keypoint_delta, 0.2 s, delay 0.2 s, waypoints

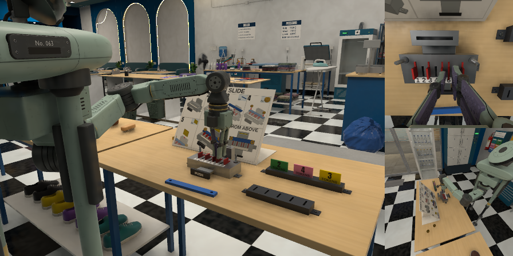R 82 342 952, 0 100 0, 78 0 -62, 13. Base. Camera 415, -1 26 97, 100 3 0

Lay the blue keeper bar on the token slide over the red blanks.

R499493498502500502502500502 B501500500
